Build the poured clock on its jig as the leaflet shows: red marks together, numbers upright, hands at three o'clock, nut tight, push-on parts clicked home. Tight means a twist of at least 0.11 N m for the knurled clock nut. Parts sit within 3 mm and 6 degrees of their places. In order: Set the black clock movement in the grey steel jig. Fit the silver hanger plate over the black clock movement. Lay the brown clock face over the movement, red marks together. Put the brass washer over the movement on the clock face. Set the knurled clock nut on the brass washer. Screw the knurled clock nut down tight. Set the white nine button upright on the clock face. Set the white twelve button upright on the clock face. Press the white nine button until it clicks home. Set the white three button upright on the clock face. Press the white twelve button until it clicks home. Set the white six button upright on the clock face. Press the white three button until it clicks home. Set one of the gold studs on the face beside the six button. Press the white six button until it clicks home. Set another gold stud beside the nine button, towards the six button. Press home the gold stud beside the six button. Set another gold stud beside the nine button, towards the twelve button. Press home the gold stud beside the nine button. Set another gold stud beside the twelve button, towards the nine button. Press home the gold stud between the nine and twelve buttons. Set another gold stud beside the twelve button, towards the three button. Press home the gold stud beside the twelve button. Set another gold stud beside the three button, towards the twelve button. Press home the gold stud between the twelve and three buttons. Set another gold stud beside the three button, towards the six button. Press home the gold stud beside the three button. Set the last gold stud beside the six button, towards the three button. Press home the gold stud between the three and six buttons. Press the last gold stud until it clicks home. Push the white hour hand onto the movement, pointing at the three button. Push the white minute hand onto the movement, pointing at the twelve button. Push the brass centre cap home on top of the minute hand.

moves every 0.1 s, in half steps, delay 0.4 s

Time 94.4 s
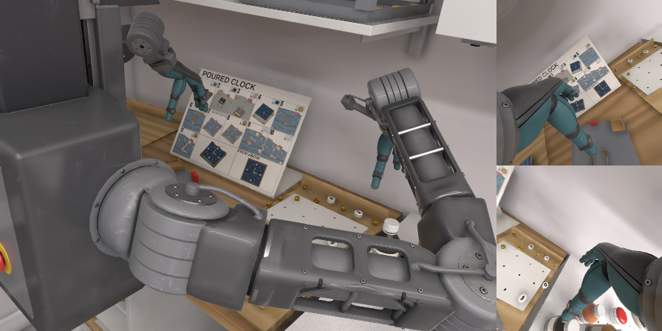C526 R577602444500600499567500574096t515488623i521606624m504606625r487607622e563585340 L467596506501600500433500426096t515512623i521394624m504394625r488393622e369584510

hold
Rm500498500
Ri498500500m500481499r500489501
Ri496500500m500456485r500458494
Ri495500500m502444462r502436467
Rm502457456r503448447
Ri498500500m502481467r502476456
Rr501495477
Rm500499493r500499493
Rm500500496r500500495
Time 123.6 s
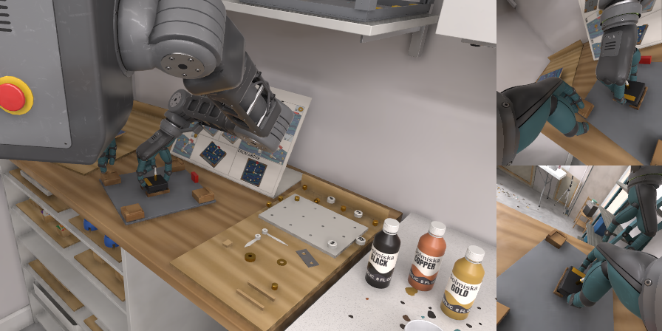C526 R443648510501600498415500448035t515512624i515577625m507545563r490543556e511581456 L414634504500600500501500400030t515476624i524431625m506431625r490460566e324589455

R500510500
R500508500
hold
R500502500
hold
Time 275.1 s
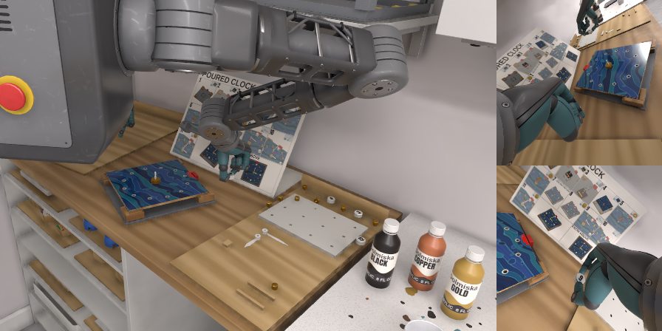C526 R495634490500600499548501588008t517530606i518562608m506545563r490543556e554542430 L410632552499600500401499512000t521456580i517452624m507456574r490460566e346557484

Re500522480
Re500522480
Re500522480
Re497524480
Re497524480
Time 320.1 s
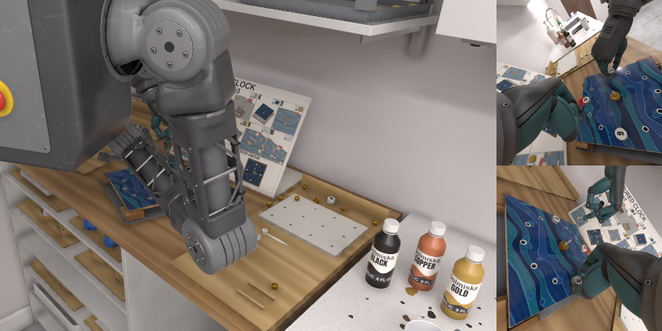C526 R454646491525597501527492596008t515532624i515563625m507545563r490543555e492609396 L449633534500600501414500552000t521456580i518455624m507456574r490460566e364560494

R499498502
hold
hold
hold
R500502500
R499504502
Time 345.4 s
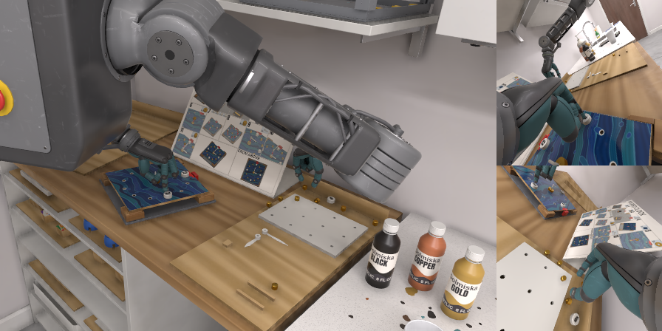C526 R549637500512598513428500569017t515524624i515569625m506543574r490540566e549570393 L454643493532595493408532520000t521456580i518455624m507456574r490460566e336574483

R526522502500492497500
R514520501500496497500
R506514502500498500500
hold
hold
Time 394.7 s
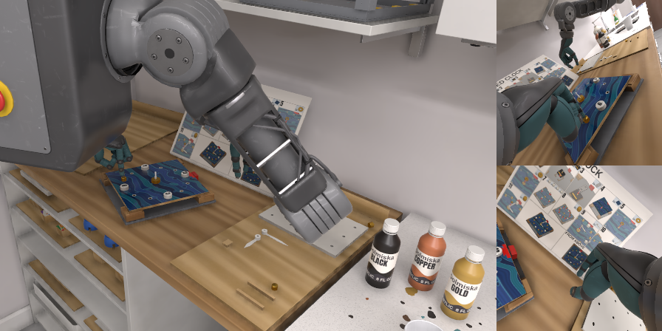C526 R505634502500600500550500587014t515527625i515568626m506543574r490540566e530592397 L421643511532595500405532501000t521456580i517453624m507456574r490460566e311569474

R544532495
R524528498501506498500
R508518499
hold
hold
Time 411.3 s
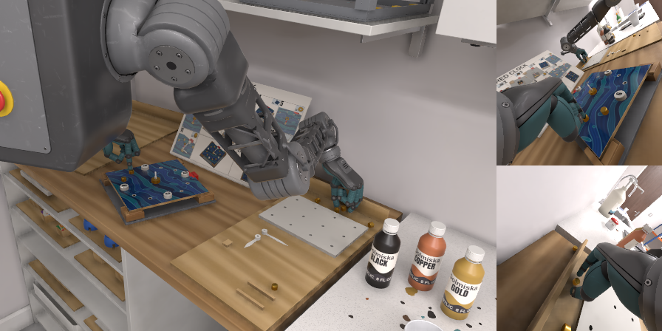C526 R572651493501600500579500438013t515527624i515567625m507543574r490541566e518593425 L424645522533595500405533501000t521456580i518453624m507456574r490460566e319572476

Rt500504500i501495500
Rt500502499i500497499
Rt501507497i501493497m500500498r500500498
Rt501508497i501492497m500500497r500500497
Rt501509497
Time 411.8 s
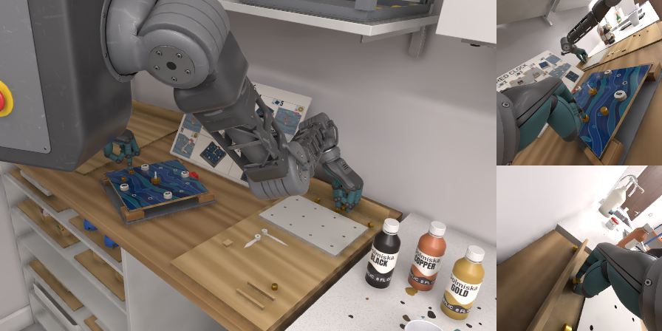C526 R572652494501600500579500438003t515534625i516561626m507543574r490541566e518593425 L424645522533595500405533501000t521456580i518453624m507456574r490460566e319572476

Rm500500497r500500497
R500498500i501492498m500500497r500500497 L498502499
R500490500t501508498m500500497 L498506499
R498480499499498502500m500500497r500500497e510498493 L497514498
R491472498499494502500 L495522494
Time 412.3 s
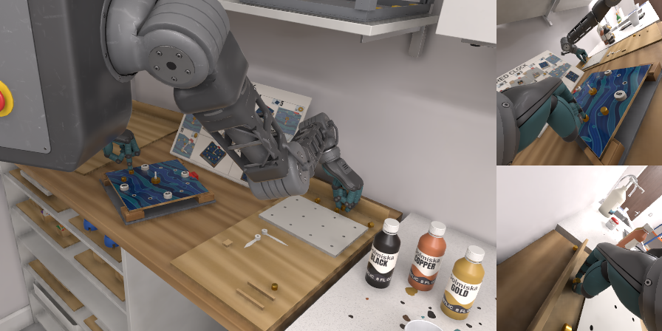C526 R572652494501600500579500438002t515535624i516559625m507543571r490541563e518593425 L424645522533595500405533501000t521456580i518453624m507456574r490460566e319572476

R482470494500490500500m500500497r500501497 L490532490e501508496
R467470490500484500500 L487540488i499500500
R455472486500478500500m500500497r500501498 L487546488
R441474486500472500500 L487546488
R428476486500466500500m500501498r500501499 L488544489
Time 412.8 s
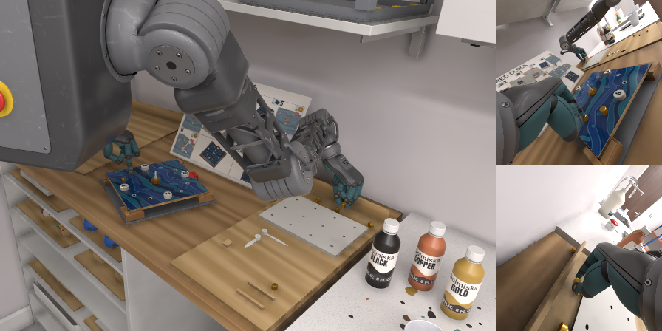C526 R572648494500600500580500440002t515535624i516559626m507544567r490541559e519593424 L424645522533594500406533501000t521456580i518452625m507456574r490460566e319573476

R415478487497458500500 L494534491
R404480491497454500500e500514447 L502524494
R395484497500450500500e500510453 L507512498i501506498
R390486503500448500500e499506462 L509500502i501506498
R387490508499448502500 L506492502i501506498
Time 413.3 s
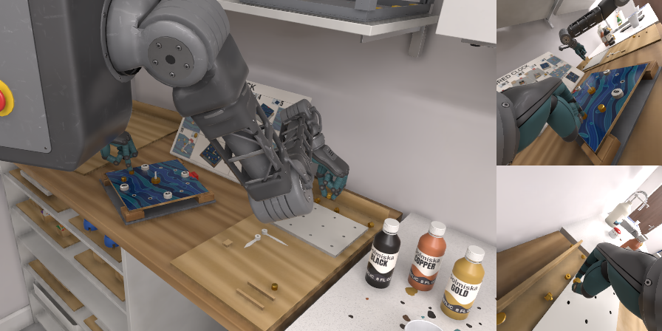C526 R559641492500600501591500458002t515535624i516559626m507544564r490542557e518598412 L422646522535594500406535501000t521456580i516448626m507456574r490460566e318573475

R386490515499448502500 L503484502i500504499
R389494522499450502500 L501468508500502503500i500501500
R390496527500450500500 L497460518501504506500i500498501
R390498533502452501500e491502516 L494456538502508511500
R391500536502452501500 L491458558501512516500
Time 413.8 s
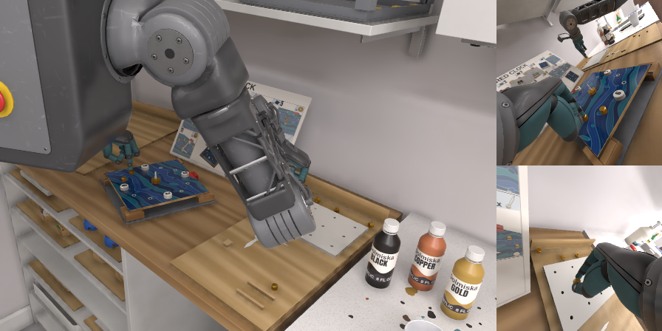C526 R532637492501600500600499501002t515535624i516559626m507545563r490543556e517600401 L423645522533594499406533501000t521456580i517453624m507456574r490460566e319572477

R396500539500454500500 L490464580501518518500
R395502544499454502500 L488472593503522522500e570466553
R395504547500456503500 L487482595504522525500
R398504549502456501500 L488486593504520525500
R399506552500458500500e471498548 L489494579504518521500
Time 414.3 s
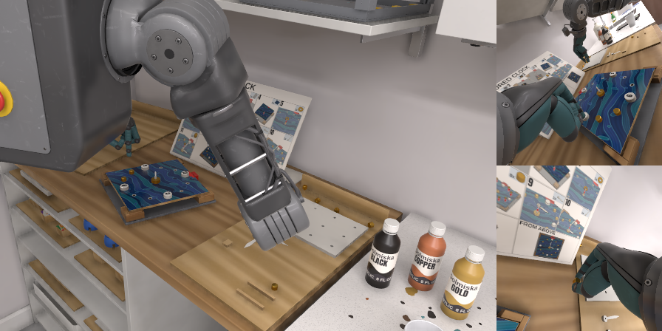C526 R503636499501600500590499544002t515535624i516559626m507545563r490543556e514602404 L422636529526597499404526506000t521456580i518453624m507456574r490460566e321566482

R399508555500458500500e470494553 L491498566505514516500
R401510559500460503500e466492555 L491504548503510512500
R405512557500460503500 L493504532503508510500
R410512557500462503500 L497504518
R414514555500464500500 L500500507
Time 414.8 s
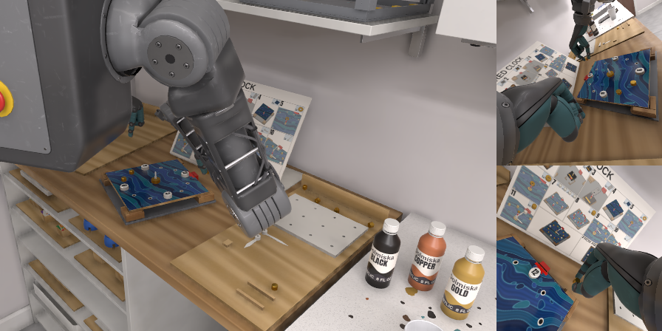C526 R477637511501600500566500575002t515535624i516559626m507545563r490543556e507602415 L419631552507600499403507524000t521456580i518453624m507456574r490460566e342559493

R426516549500470500500
R442518541502478501500
R464518528502486501500
R478518516502490501500
R490512507
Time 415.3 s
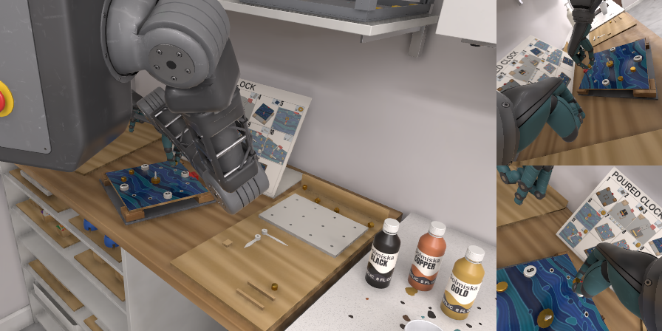C526 R453640526500600499537500593002t515535624i516559626m507545563r490543556e497600429 L417631560500600501405500530000t521456580i518453624m507456574r490460566e355557495

hold
R500500500
hold
hold
hold
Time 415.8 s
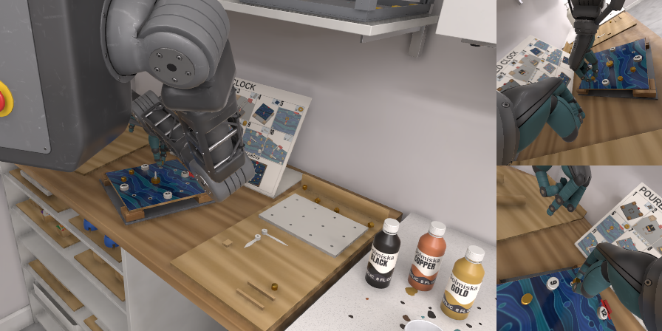C526 R443644533500600500524500597002t515535624i516559626m507545563r490543556e491598434 L417631560500600501405499530000t521456580i518453624m507456574r490460566e355557495

hold
R501504498
R500508497
R500510497
R498510499
R500508500
hold
R500504500
hold
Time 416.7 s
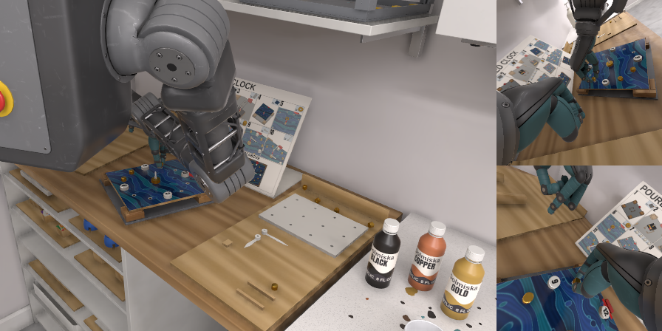C526 R443645532500600500525500597002t515535624i516559626m507545563r490543556e491598434 L417631560500600501405499530000t521456580i518453624m507456574r490460566e355557495

hold
hold
hold
Rt502507498
hold
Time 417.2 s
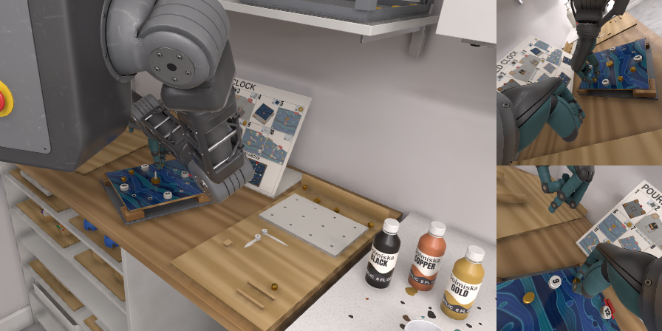C526 R443646532500600500525500597002t515535624i516559626m507545563r490543556e491598434 L417631560500600501405499530000t521456580i518453624m507456574r490460566e355557495

hold
R502500501
R502498501
hold
R502500501
hold
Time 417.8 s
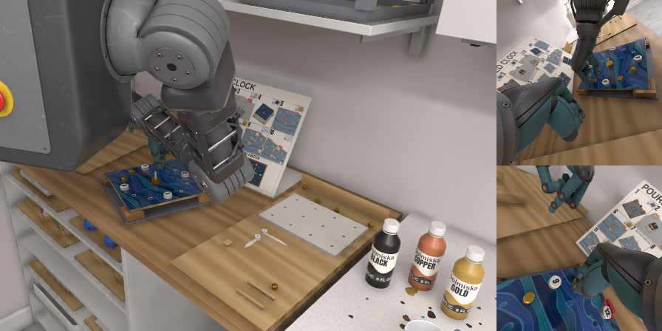C526 R443646532500600500525500597002t516535624i516559626m507545563r490543556e491598434 L417631560500600501405499530000t521456580i518453624m507456574r490460566e355557495

R500502503
R499504502
R500504500
R501504498
hold
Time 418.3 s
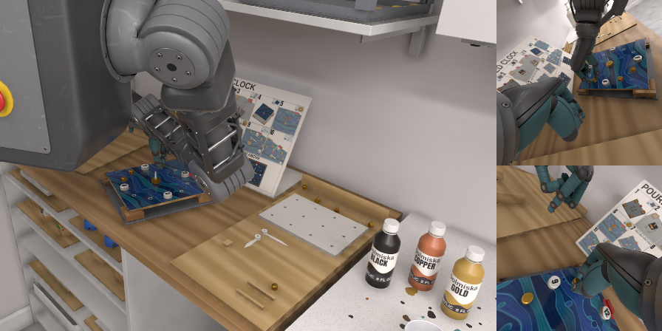C526 R444646533500600500525500597002t516535624i516559626m507545563r490543556e491598434 L417631560500600501405499530000t521456580i518453624m507456574r490460566e355557495

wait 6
R500504500t500504499i501496499
Rt499500500i500499500 L501500498
Rt500498500i500502500 L510498490500498497500
R501502498t500496500i499505500 L518494479498498493500
R508494496t500492500i499510500m500500502r500499502 L534494465497496488500
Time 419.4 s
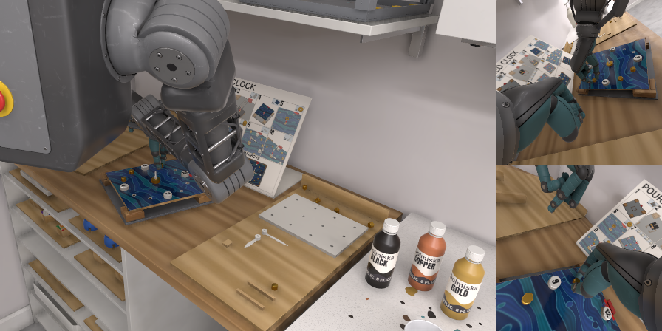C526 R444646533500600501525499597002t516534624i516558625m507545563r490543556e491598434 L417631560500600501405499530000t521456580i518453624m507456574r490460566e355557495

R519484492498498499500t500491500i499511500m500497504r500499505 L545498454495496484500
R536476485500494497500t499494500i499507500m499499507r500499505e541498488 L556504442494494478500e465524486
R554476478500492497500t499499500i500502500m499500505r500499506e558498479 L565510434494494475500e469530482
R577480470500490497500i500499500m500500503r500499505e574496468 L567522430494494475500e478538479
R592482464500488497500m500500502r500499504 L565532434494494475500
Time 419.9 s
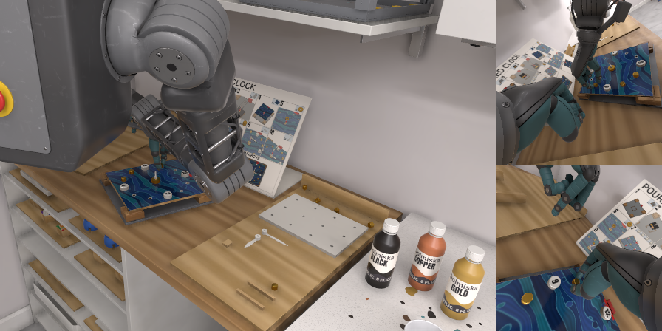C526 R444646533500600500525500597009t516530624i515563625m507545563r490542557e491598434 L421630556504600499404504529000t521456580i518453624m507456574r490460566e351558495

R600486460498486496500m500500502 L551540448496494479500
R600490460498486496500m500500502 L536546462496496485500
R602492461498486496500m500500502 L520544480497498490500
R603494459499488494500m500500502 L509536492
R603494459501488496500m500500502e582462444 L504520498
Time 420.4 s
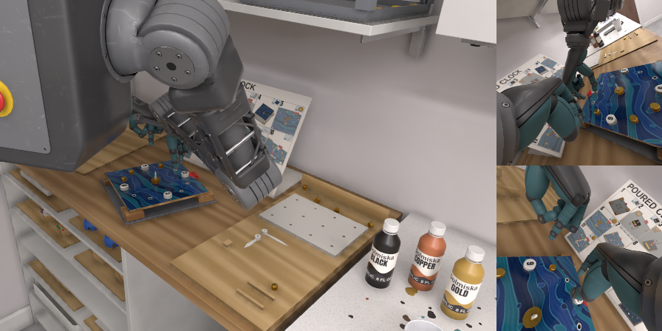C526 R460641526502600500517499598016t515525624i515569625m506543570r490540565e507598427 L437634539524597495406525523000t521456580i518453624m507456574r490460566e344567490

R602496461500486497500m500501502
R603496462500486497500
R602498461498486496500
R601502458499486494500
R603500459501486496500
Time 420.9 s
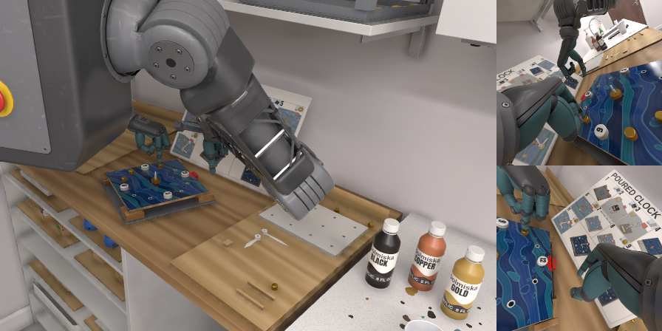C526 R486639516506600500506500600016t515525624i515569625m506543573r490540566e527591412 L443644534532595493408532521000t521456580i518453624m507456574r490460566e348574486

R603502459501488496500
R603502459501488496500
R601504458500486497500
R603502459500486497500
R604504461501486496500
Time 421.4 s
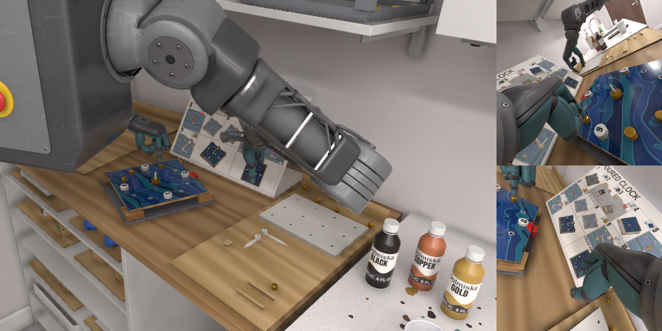C526 R512638505510599501493500600016t515525624i515569625m506543574r490540566e544577398 L443644534531595493408532521000t521456580i518453624m507456574r490460566e348575486

R600506460501486496500
R597506460501488496500
R595504463501488496500
R586506465500488497500
R578506469500490497500
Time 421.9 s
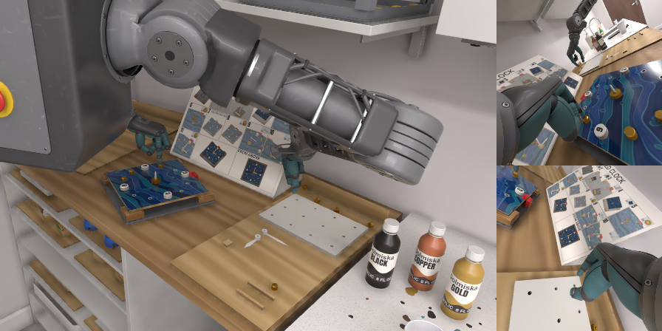C526 R538639494513599503481500598016t515525624i515569625m506543574r490540566e554558387 L443644534531595493408532521000t521456580i518453624m507456574r490460566e348574486

R572508471500490497500
R569508472501490498500
R573510469502490497500
R577512467501490496500
R573514469501490496500
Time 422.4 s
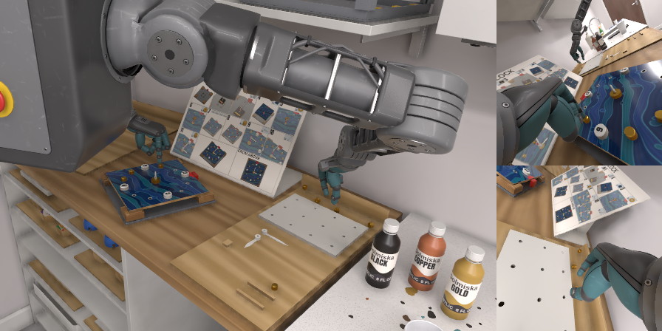C526 R562640485516599505471500596016t515525624i515569625m506543574r490540566e558546384 L443644534531595493408532521000t521456580i518453624m507456574r490460566e348574486

R564516475501490498500
R543516482
R527516488501496498500
R514510495
hold
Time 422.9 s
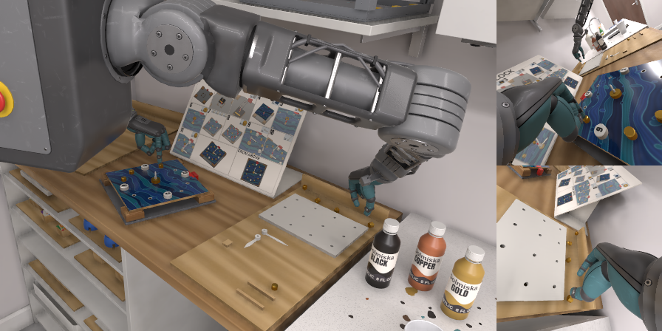C526 R581643477518598507463500593016t515525624i515569625m506543574r490540566e557546382 L443644534531595493408532521000t521456580i518453624m507456574r490460566e348574486

hold
hold
hold
hold
hold
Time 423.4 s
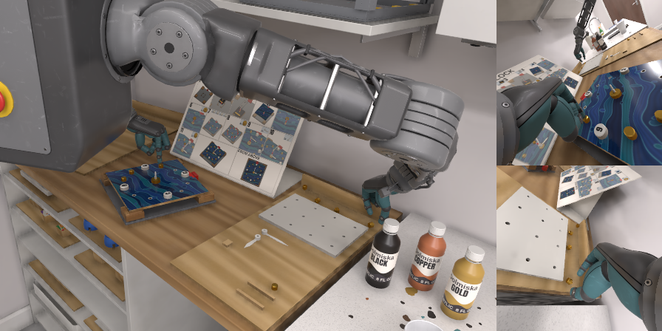C526 R587646474519598508460500591016t515525624i515569625m506543574r490540566e556551382 L443644534531595493408532521000t521456580i518453624m507456574r490460566e348574486

R496508502 L498504499
R494518505 L497506500
R491526506 L497506500
R494526505
R496524502
R499518502498500499500
R500510500
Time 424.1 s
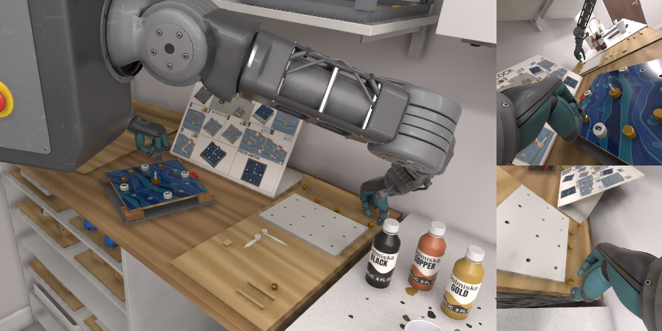C526 R587648475519598509460500591016t515525624i515569625m506543574r490540566e556552383 L443644534531595493408532520000t521456580i518453624m507456574r490460566e348575486

hold
hold
hold
hold
hold
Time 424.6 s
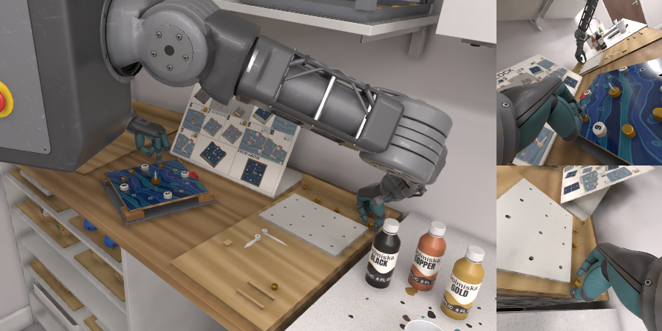C526 R586653476519598508459501591016t515525624i515569625m506543574r490540566e555557384 L443644534531595493408532521000t521456580i518453624m507456574r490460566e348575486

Ri500499500
Rt500499500
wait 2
R501504498t500505500i500494500
hold
R501504498500500500500t500505500
Rt500505500i501492500
Rt500504500i501492499
Rt500504500i501491499
R501506496t500505500i501490499
hold
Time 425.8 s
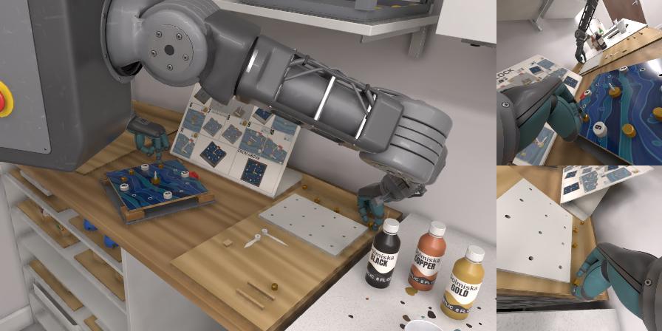C526 R586652476519598508459500591011t515529624i515566626m506543574r490540566e555557384 L442644534531595493408532521000t521456580i518453624m507456574r490460566e348575486

Rt500505500i501491499
Rt500504498i501492497
Rt501508497i502488496m500500497r500500498
Rt501508497r500500497
Rt501509497i502487496m500500497
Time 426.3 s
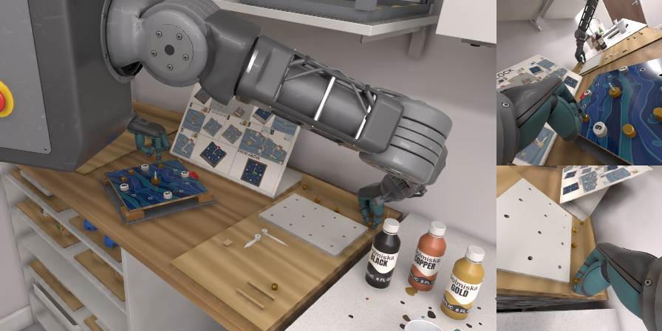C526 R586652476519598509459500591002t515535625i515560627m506543574r490540566e555557384 L443644534531595493408532521000t521456580i518453624m507456574r490460566e348575486

Rm500500497r500500497
Rm500500497r500500497
Rm500500497
R498504496m500500497r500500497
R496496495e504486501 L498506499
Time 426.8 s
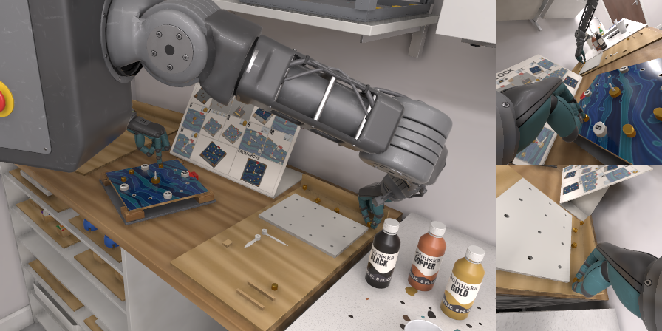C526 R586652476519598509459500591001t515536624i515560627m507544571r490540563e555557384 L443644534531595493408532521000t521456580i518453624m507456574r490460566e348575486

R492488497499502502500t501508498m500500497r500501497e507476498 L497514498
R480480500496504505500t501507498i502490497m500500497 L495522494
R460478503496508509500t500505499i501493498m500501498r500501499 L492532491
R437480500495514514500i501494498m500501500r500501501 L487540490i499498500
R418484499495518516500m500500502r500501502 L487544488
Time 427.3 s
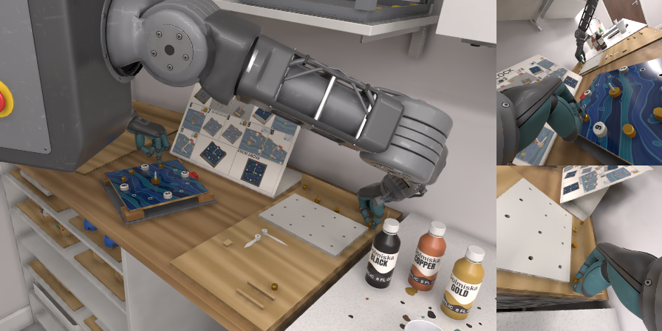C526 R586652475519598508460500591001t515536624i516559626m507544567r490540559e555556384 L442645534531595493408532521000t521456580i518453624m507456574r490460566e348575486

R404490498493522520500t501507498r500500502 L487546488i499498501
R398492499493522522500t501508498i501493498 L487544490
R394494498494524525500t501509498i501492498 L492534491
R397496498495524524500t501510497i501491497m500500499r500500499 L499524494
R401498499496522522500t502510497i502489496m500500498r500501498 L507512498e508492506
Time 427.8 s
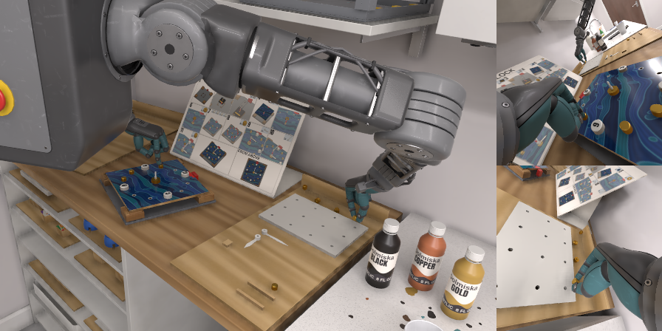C526 R574647476511599504468500595003t515534625i516558626m507545565r490542558e557547382 L442646534533594493408534521000t521456580i517452624m507456574r490460566e348576485

R407500498496522522500 L510500500i500502499
R411502499499520522500m500501498r499501498 L507490500i500501499
R413504500499520522500m500501498 L504484498
R413504500500520520500t501508498i501491498 L500486500
R410506500500522520500t501506498i501494498m500499500r500500501 Li500498501
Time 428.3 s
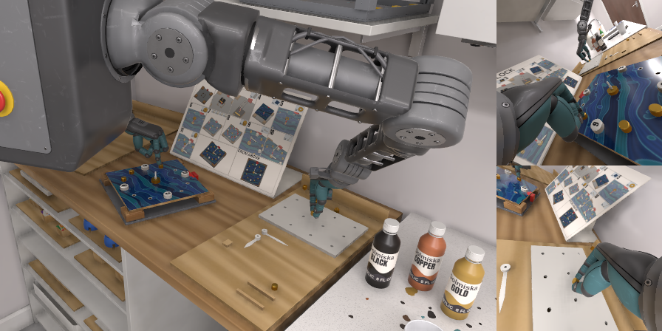C526 R547646476492600499488500599001t515535625i516558626m507544566r490542558e558543382 L442645534533594493408533521000t521456580i517451625m507456574r490460566e348576485

R406508499502522521500m500499502r500499502 Li500498501
R400510500502522524500m500499503r501499503
R403512500503522522500m500500503
R413514500503522520500
R431514498504518515500
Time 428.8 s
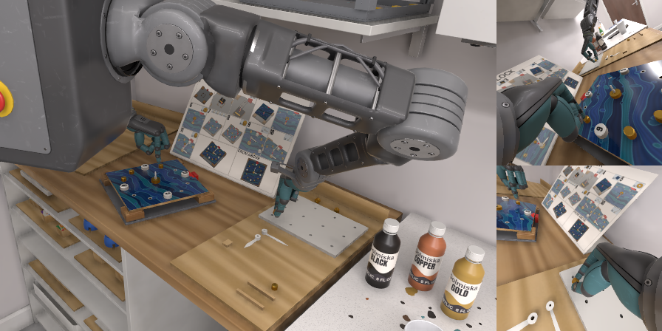C526 R523647476474597501505500600002t516535625i516558626m507545563r489543557e557548381 L442643534531595493408532521000t521456580i518454624m507456574r490460566e347574486

R448514499503512512500
R466514499502508507500
R478512499502506504500
R488508499
hold
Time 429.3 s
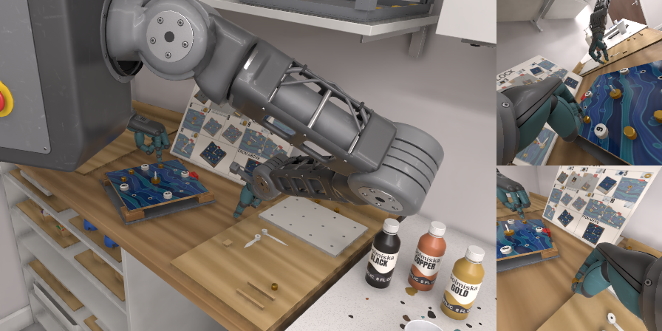C526 R500649477458590510524500597002t516535624i516559626m507544567r490542559e549566375 L442643534531595493408532521000t521456580i518452625m507456574r490460566e347574486

hold
hold
hold
hold
hold
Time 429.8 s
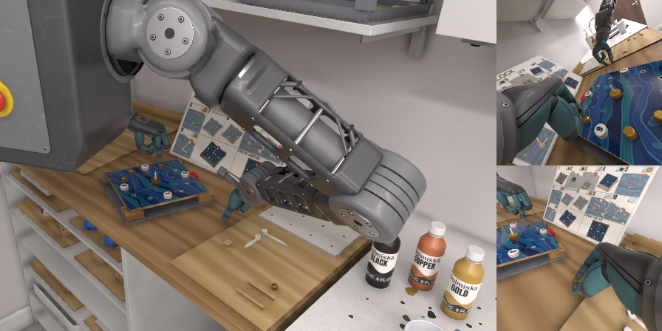C526 R494652477455589513528500596002t516535624i516559626m507544567r490542559e545572372 L442643534531595493408532521000t521456580i518452625m507456574r490460566e347574486

R500506500
R500510500
R500512500
R500510500
R500508500
hold
R500502500
hold
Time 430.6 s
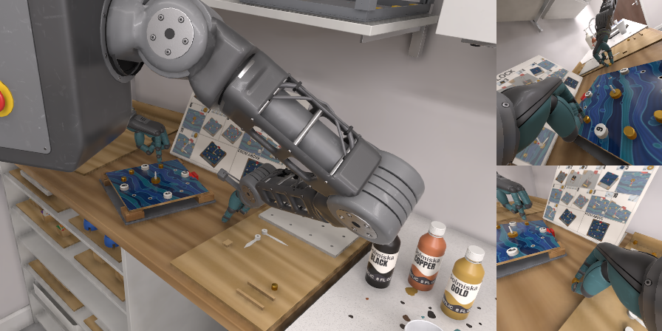C526 R494653477456589513528500596002t516535624i516559626m507544567r490542559e544573372 L442643534531595493408532521000t521456580i518452625m507456574r490460566e347574486

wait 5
R500502500t500503499i500497499
Rt500501500i500499500
Rt500498500i500502500
R500498500t500496500i500504500
R498490499498500496500t500491500i500509499m500500502r500499502
R497480500498500493500i499507499r500499504
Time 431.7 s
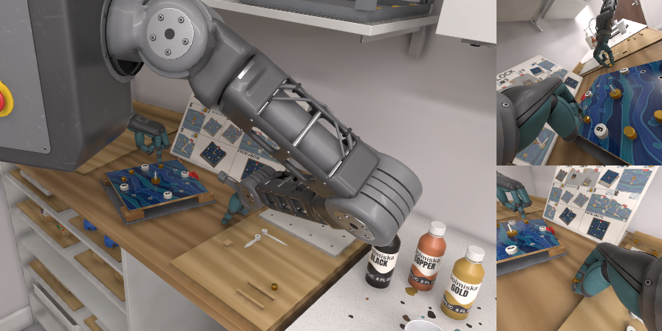C526 R494654477456589513528500596002t516535624i516559626m507544567r490542559e544574372 L442643534531595493408532521000t521456580i518452625m507456574r490460566e347574486

R496476502495500486500t500496500r500499505
R494476501493500480500i499501500m499500502
R492478501492500471500r500500503
R489480502492500464500i500499500m500500502
R487484500490500460500m500500502
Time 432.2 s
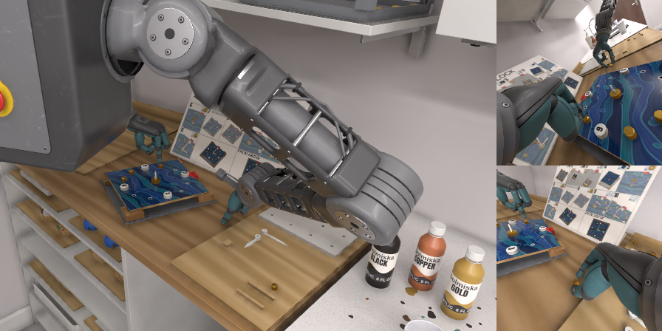C526 R494652477458590512528500596013t516527624i516566625m507544568r490541561e544573372 L442643534531595493408532521000t521456580i518452625m507456574r490460566e347574486

R487488500488500456500m500500502e476542532
R489492502486500455500m500500502e468548539
R488494503486500452500m500500502e460552543
R484498501486500452500m500500502
R487500500488500453500
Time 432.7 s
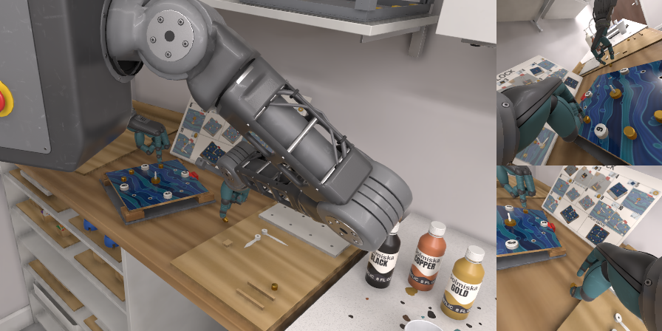C526 R493648477483598505528500596014t516527624i515567625m506544571r490541566e541578375 L442643534531595493408532521000t521456580i518452625m507456574r490460566e347574486

R490502500488500459500
R490502500488500466500
R493504500492500474500
R494504501495500484500
R498504499497500490500
